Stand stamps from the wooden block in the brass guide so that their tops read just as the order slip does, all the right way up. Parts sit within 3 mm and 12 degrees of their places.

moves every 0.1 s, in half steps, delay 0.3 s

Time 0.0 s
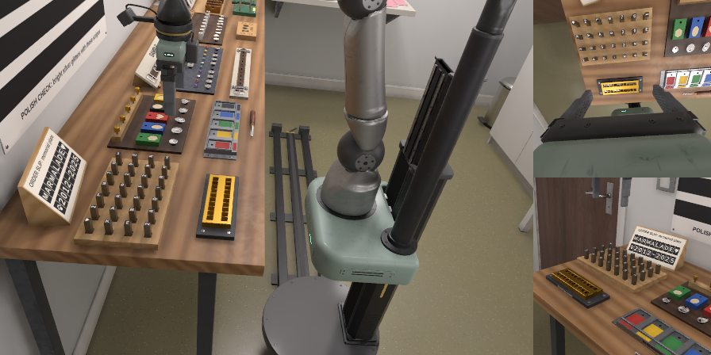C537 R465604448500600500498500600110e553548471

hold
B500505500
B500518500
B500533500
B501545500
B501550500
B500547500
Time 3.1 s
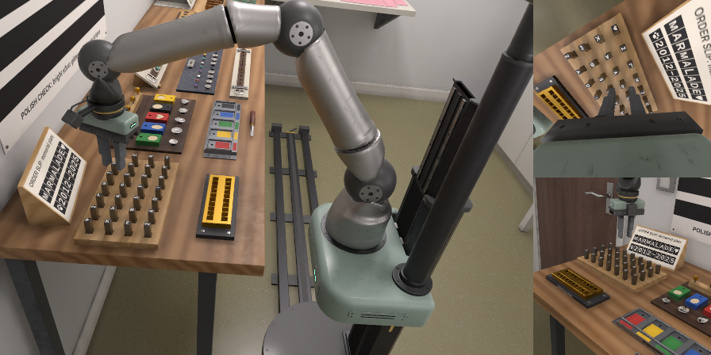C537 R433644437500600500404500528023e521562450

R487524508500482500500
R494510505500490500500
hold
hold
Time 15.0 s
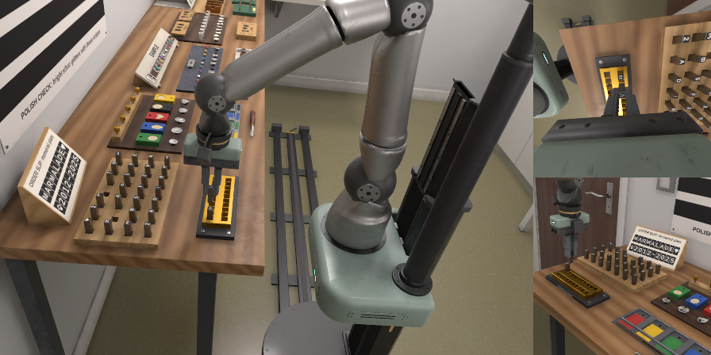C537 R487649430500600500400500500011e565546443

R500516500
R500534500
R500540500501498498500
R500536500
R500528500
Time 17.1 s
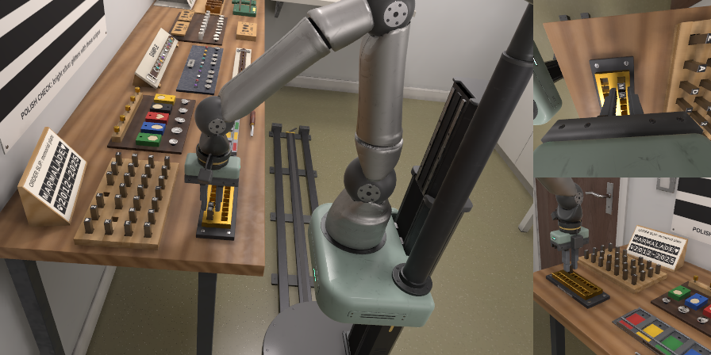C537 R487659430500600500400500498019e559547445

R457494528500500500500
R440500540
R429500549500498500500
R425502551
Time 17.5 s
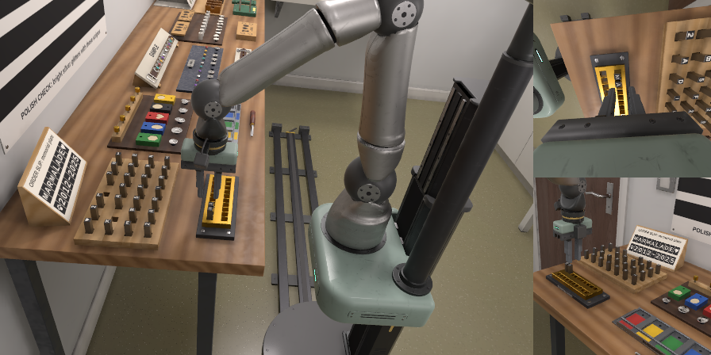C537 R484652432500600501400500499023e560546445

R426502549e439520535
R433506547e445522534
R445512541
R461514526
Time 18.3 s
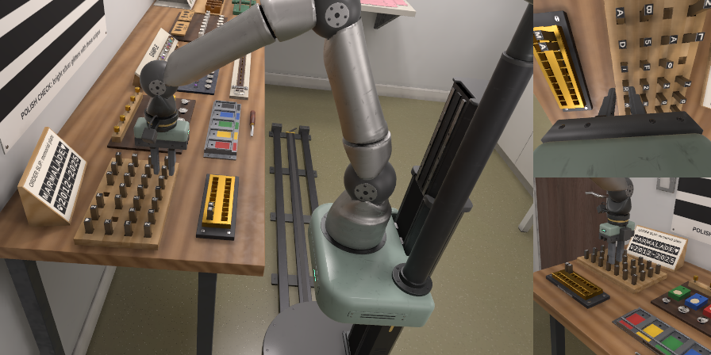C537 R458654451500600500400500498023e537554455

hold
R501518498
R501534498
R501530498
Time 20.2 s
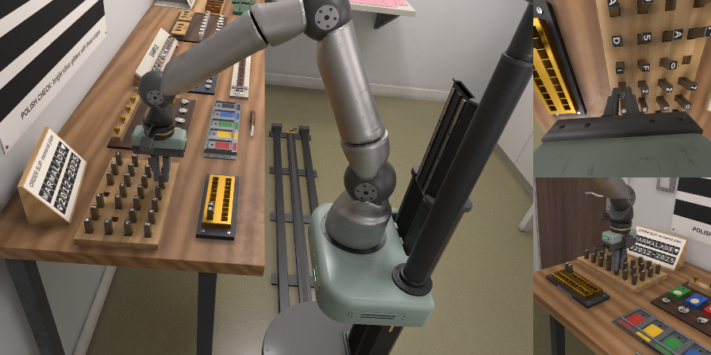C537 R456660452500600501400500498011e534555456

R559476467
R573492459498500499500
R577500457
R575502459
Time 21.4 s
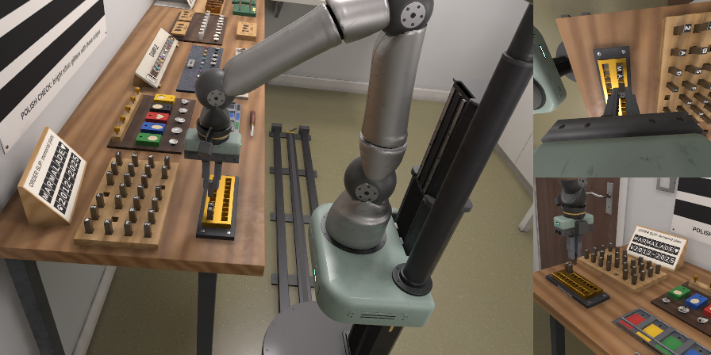C537 R487648434500600500400500499011e565546444

R500502500
R499516502
R499532502
R500538500
R500536500
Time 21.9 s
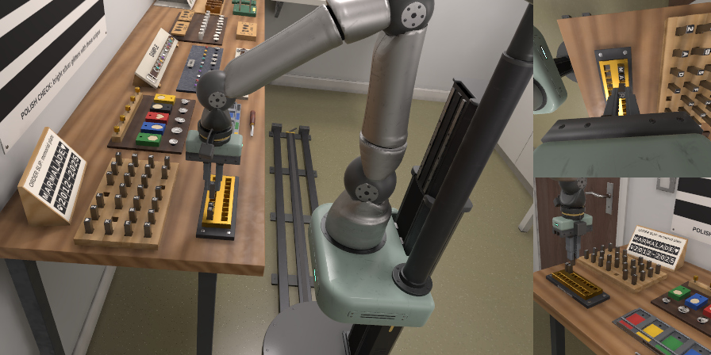C537 R487649434500600500400500499011e565546444

R500530500
R500522500
R502514501
R500510500500500500510
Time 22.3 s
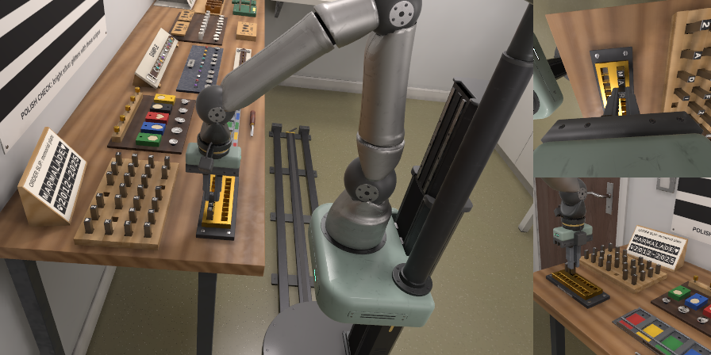C537 R487657434500600500400500499011e561546445

R500506500500500500508
hold
hold
hold
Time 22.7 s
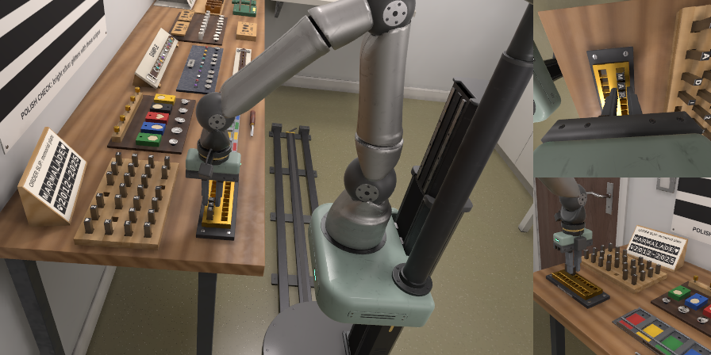C537 R487661434500600500400500499021e558547446

hold
hold
hold
hold
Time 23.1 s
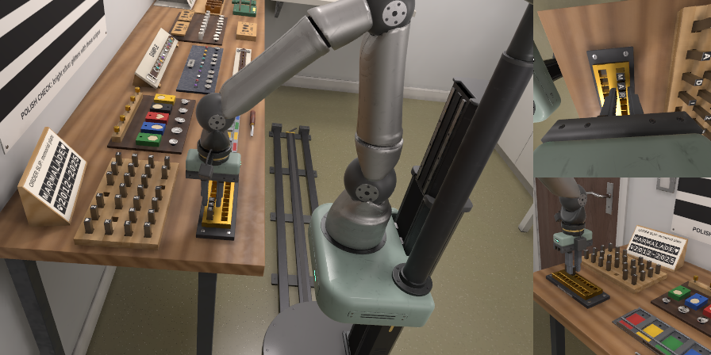C537 R487661434500600500400500499019e558547446

R500482500
R500464500
R496460502
R488468506500500500504
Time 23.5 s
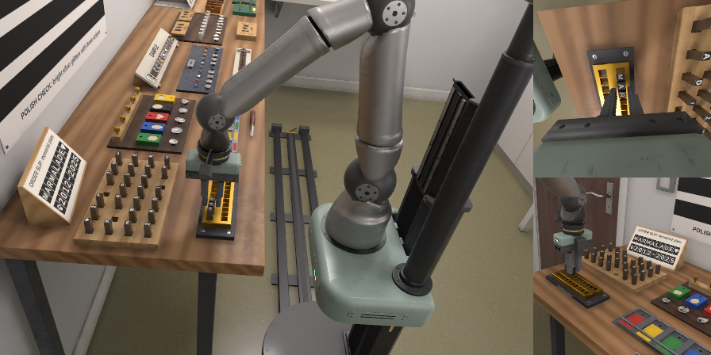C537 R487660434500600500400500499019e558547446

R471482518
R456496529
R437502541
R427500548500498500500
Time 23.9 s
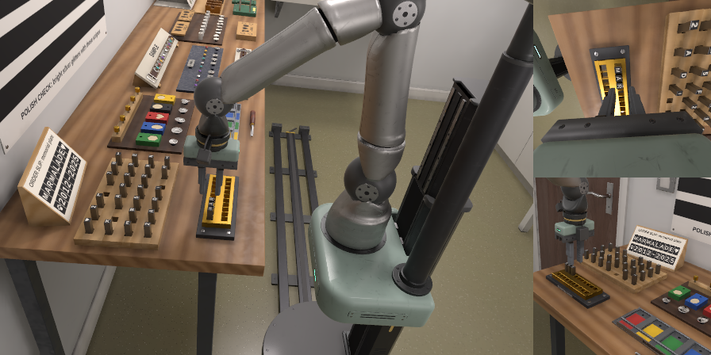C537 R485652436500600500400500499023e562546445

R422500551
R422500551
R422500551
R423502550
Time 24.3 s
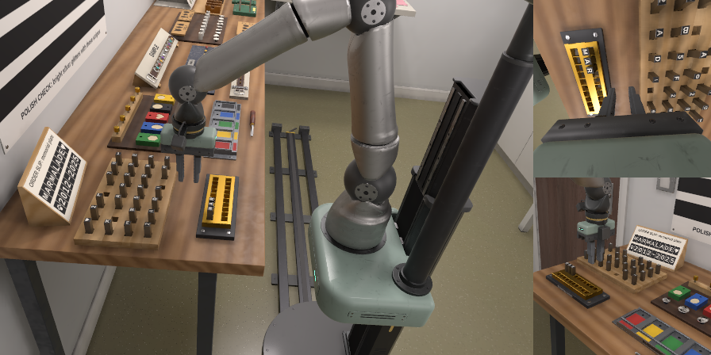C537 R471652445500600500400500498023e551548450

R431506546
R441512539
R460516527
R476516515
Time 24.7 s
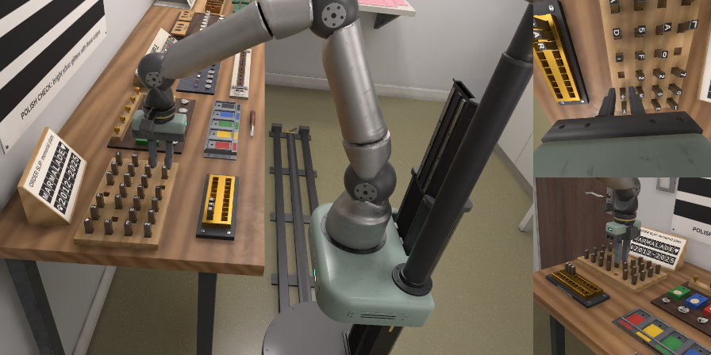C537 R455652455500600500400500498023e537554456

R489508504
R497502500
hold
hold
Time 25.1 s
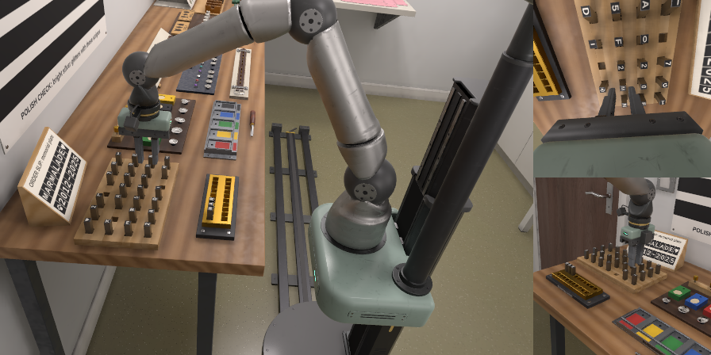C537 R446655462500600500400500498023e528559460

R500518500
R500534500
R500532500
R500518500
R500510500
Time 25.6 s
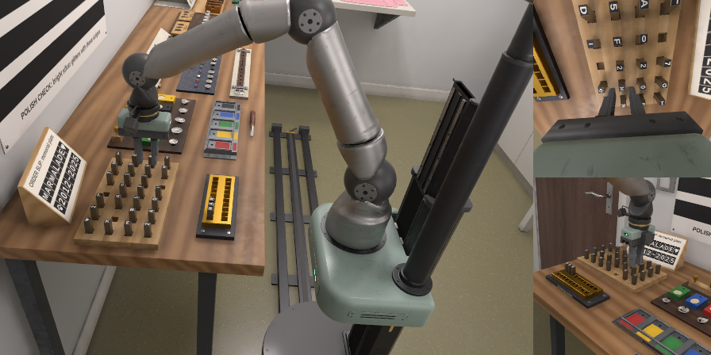C537 R445657462500600500400500498023e527560460

hold
hold
R500500500500500500477
hold
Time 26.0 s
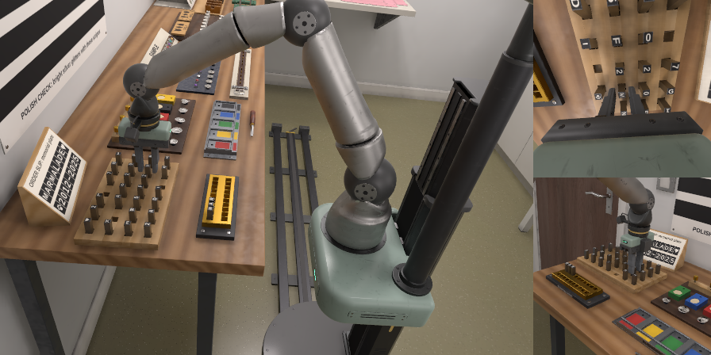C537 R445662462500600500400500498023e525561461

hold
hold
hold
hold
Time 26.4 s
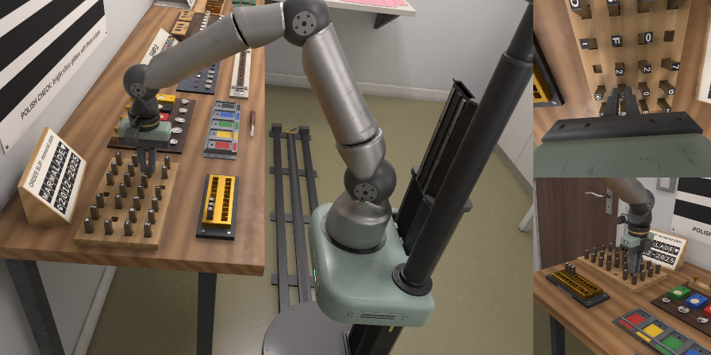C537 R445662462500600500400500498011e525561461

R500486500
R500472500
R504456498
R508444496
R525446486
R544458475
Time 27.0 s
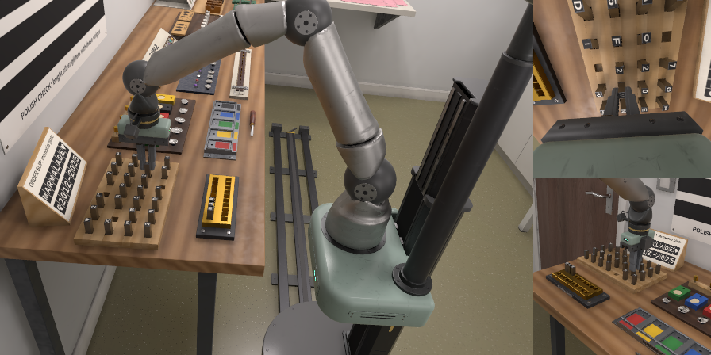C537 R445659462500600500400500498011e527560460

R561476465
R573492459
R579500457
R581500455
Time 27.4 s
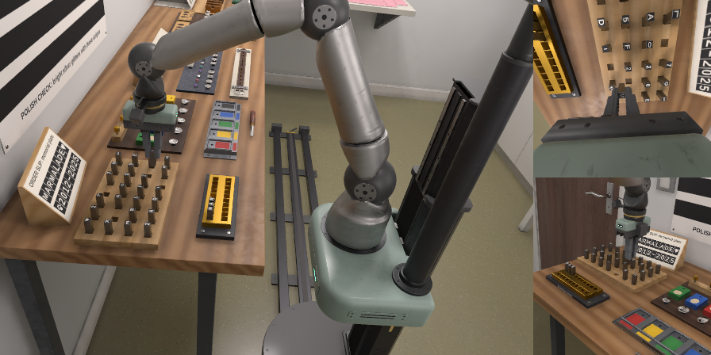C537 R449649459500600500400500498011e535555457

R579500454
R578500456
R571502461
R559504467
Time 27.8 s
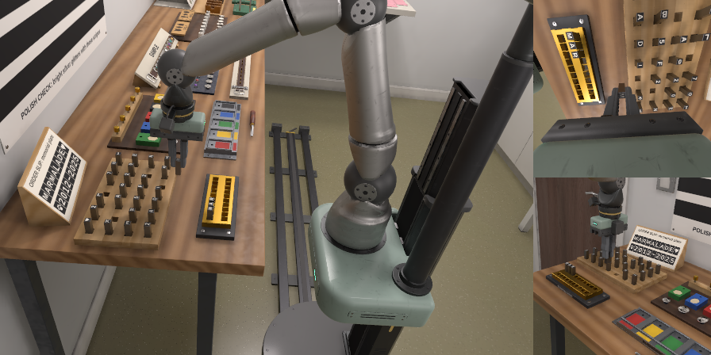C537 R466647450500600500400500498011e550549451

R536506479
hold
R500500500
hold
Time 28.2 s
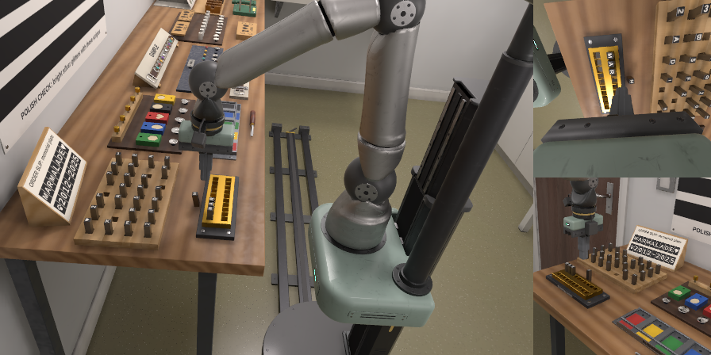C537 R484648440500600500400500498000e563546445

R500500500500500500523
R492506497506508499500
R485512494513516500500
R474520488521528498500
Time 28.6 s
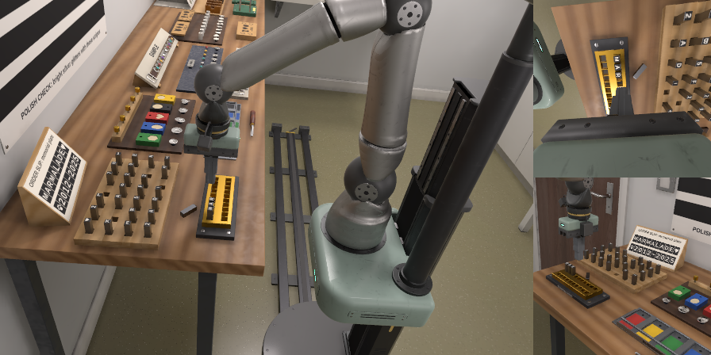C537 R485648439500600500400500498000e565546445

R466526485528540496500
R457534481534550491500
R455538477540558487500
R460534477538554486500
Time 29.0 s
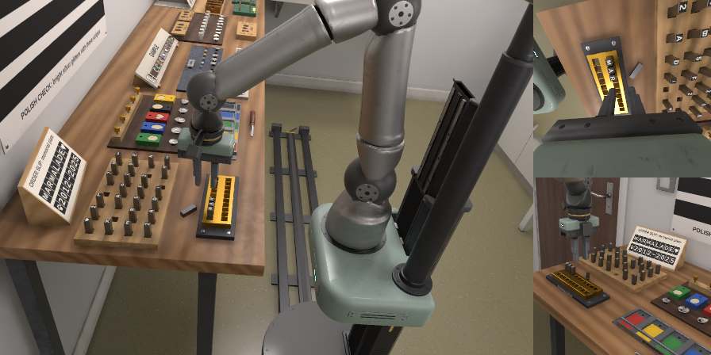C537 R482651438501600509401500511023e559547445

R468526479531546486500
R481518486521534488500
R489512492512522491500
R495504496506512495500
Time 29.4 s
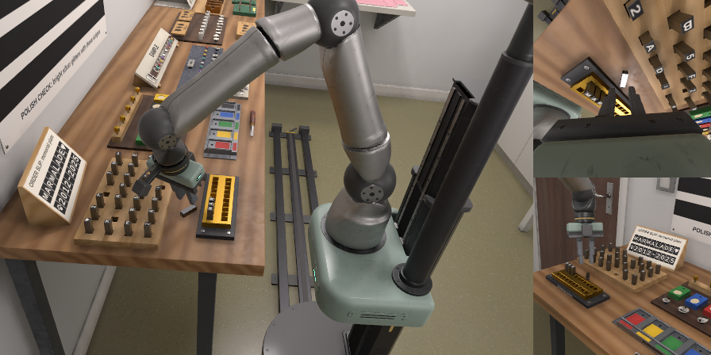C537 R474657433516594530411501545023e532555444

hold
hold
hold
R505514506
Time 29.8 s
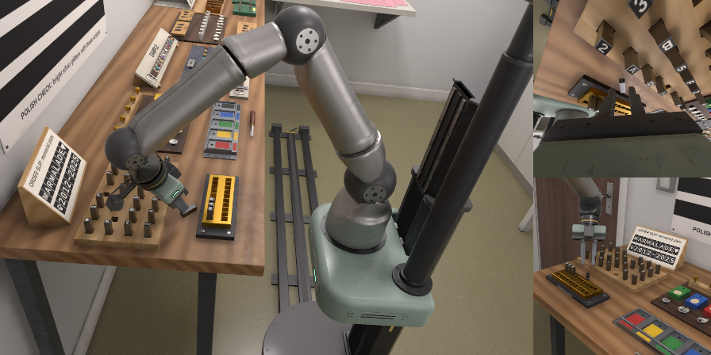C537 R470661431532587538424500565023e521563440

R510526513
R509528514
R509524512
R507520508
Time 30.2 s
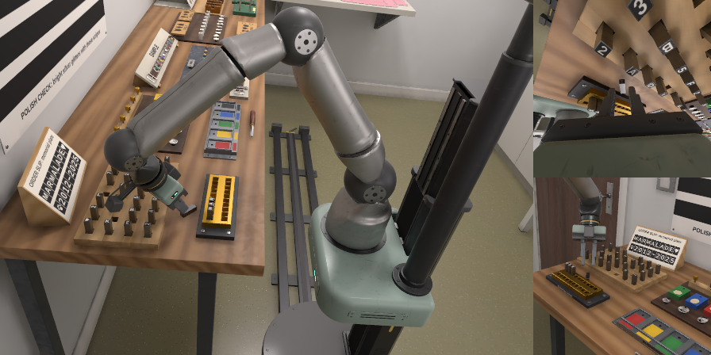C537 R470662431533586538424500565023e520563440

R506514505
R503506502
hold
R500500500
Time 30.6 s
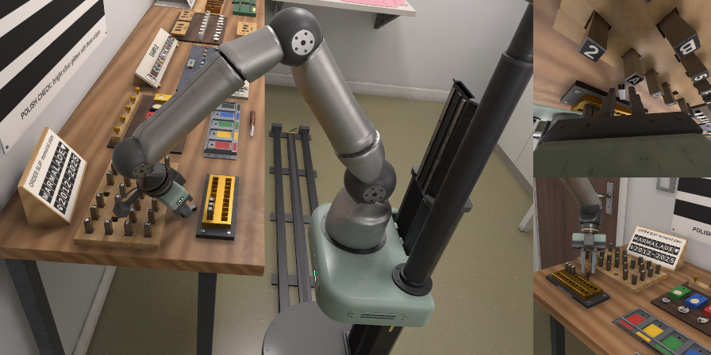C537 R472668434533586538424500565023e520563441

R500500500500500500477
hold
hold
hold
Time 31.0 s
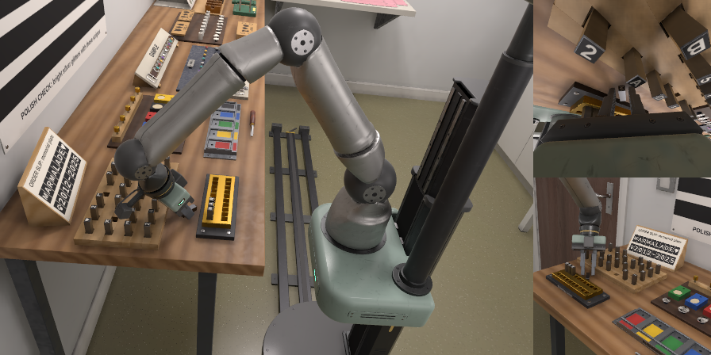C537 R473669434532586538424500565023e520563441

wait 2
R500488500
R500474500
R500456500
R498444499
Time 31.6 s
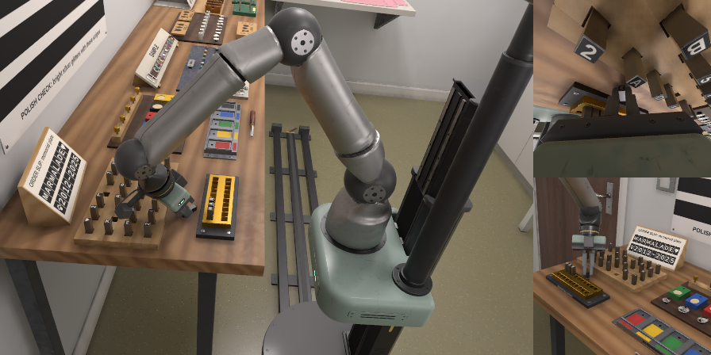C537 R473668434532586538424500565011e520563441

R500442500
R502452501
R500472500
hold
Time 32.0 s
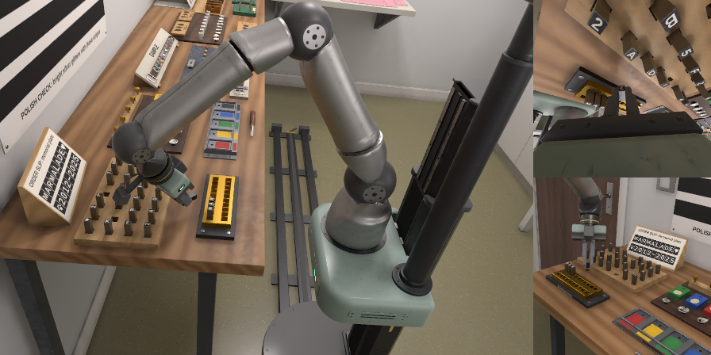C537 R472658434532587538424500565011e524560441

hold
hold
R502500504492496507500
R504502505482492514500
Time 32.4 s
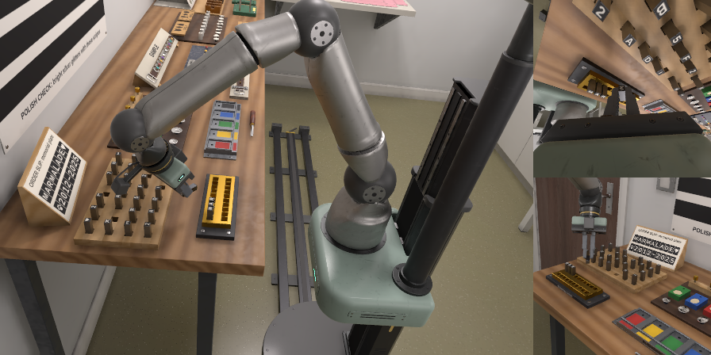C537 R472653434532587538424500565011e527558442

R507500508472486521500
R510500510464480525500
R514498511453474530500
R516498509444470531500
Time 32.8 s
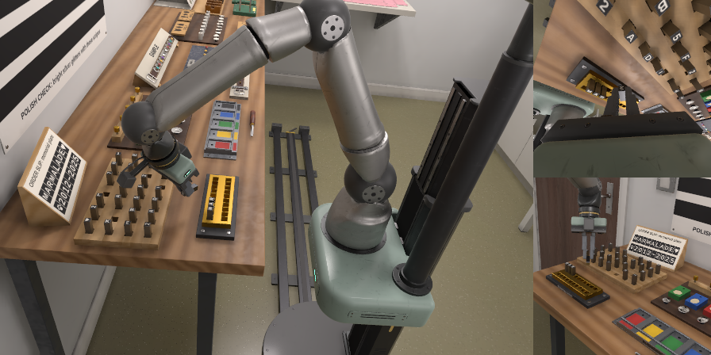C537 R473653435527590533422500562011e531556443

R518496509441472529500
R518494509442472527500
R518492509443472523500
R520490507438472519500
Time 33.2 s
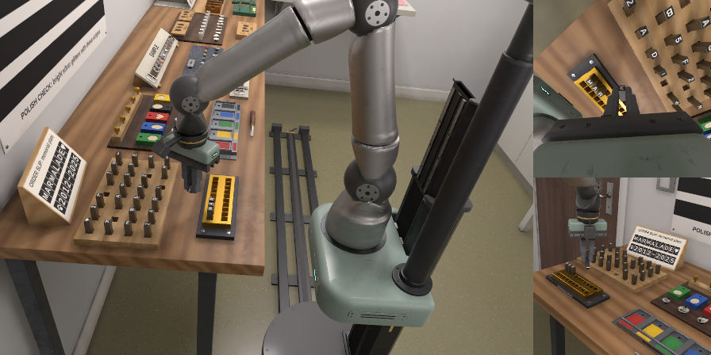C537 R476653437500600497410501543011e551548448

R521488508435470517500
R524484508435468514500
R524484508440472510500
R520486510448476506500
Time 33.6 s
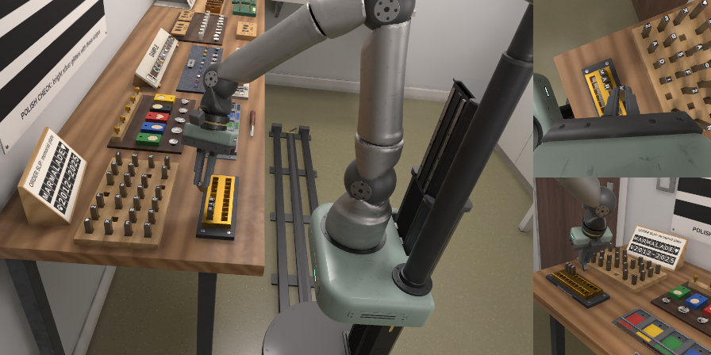C537 R481651439489587452403501523011e559547451

R515490506460482503500
R510494503474488501500
R507496500486494499500
hold
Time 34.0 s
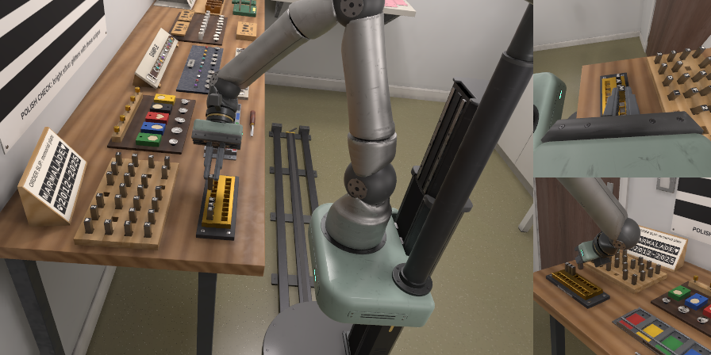C537 R486648441497558418400500503011e550551464

R500500500500498500500
hold
R500500500500500500500
R500500493
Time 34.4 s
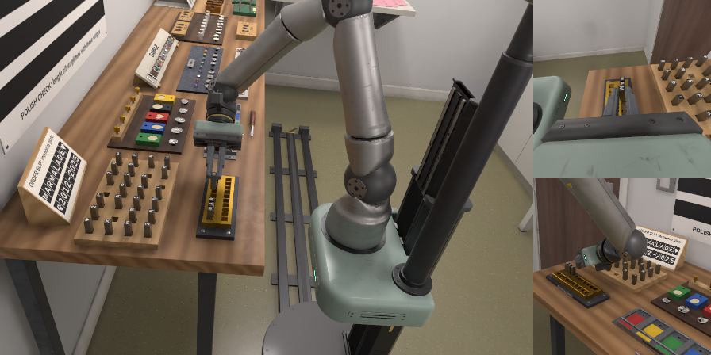C537 R487647442500550413400500500011e546553470

R501502486
R500504483
R501502486
R500508490
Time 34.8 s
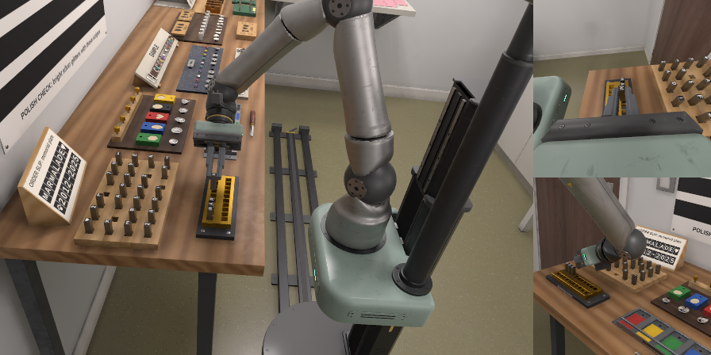C537 R487647441501550413400500499011e546553469

R501518496
R500526500
R499530502
R500530500
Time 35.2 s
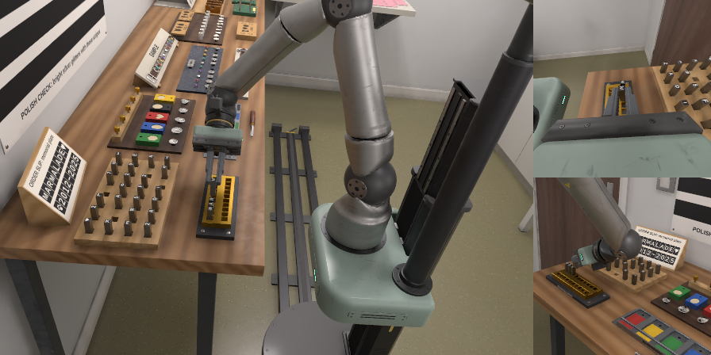C537 R487649438501550413400500499011e545553469

R500526500
R500520500
R500518500
R500512500
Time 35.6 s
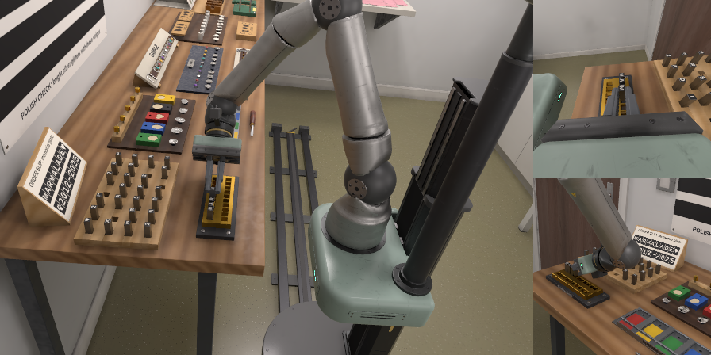C537 R487655438501550413400500499011e542556472

R500508500500500500510
R500504500500500500508
hold
hold
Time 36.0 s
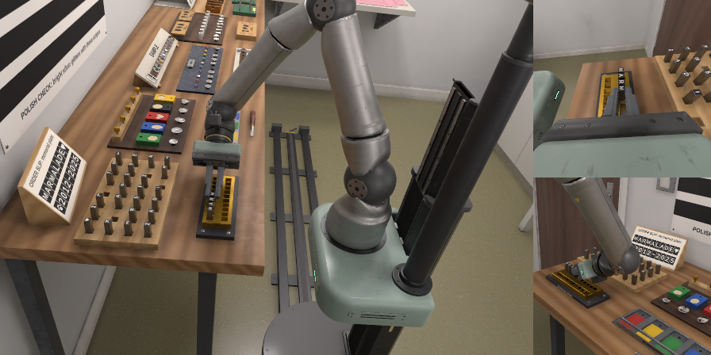C537 R487659438501550413400500499013e539557474

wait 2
R500494510
R500486523
R500476530
R498470529502500501504
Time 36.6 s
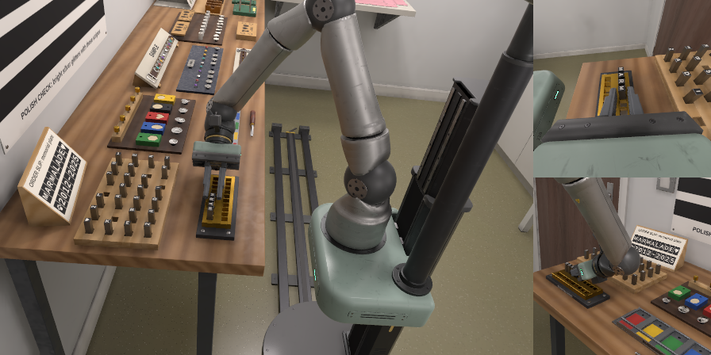C537 R487659438501550413400500499019e539558474

R490480510510500500500
R480498487520500500500
R463506470533498499500
R451506461546500499500
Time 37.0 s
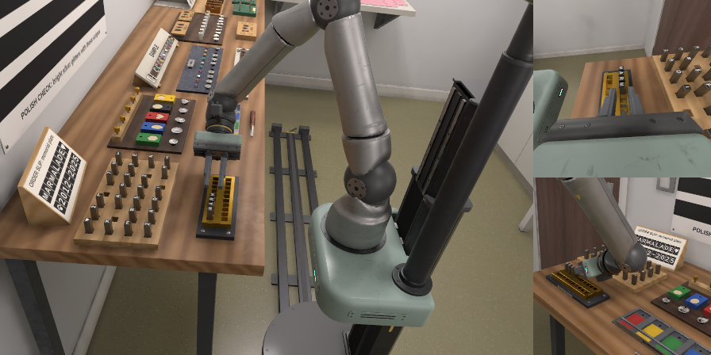C537 R487654444501550414400500499023e542556474

R442508454557500500500
R434506451564498501500
R430504450566498502500
R431502451565500503500
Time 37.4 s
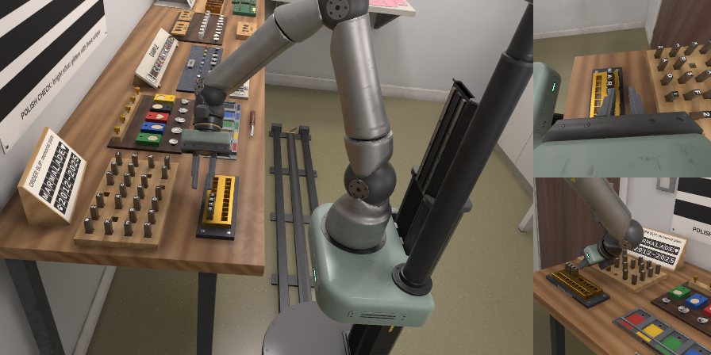C537 R479655438501570429400501499023e544553464

R441500459558502503500
R451500469549502501500
R467500481536500502500
R481500488523500502500
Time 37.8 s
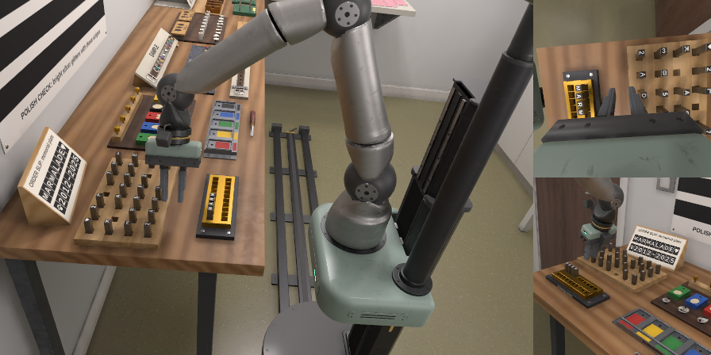C537 R464656427501596471400501498023e540552451

R492500497512500501500
hold
hold
hold
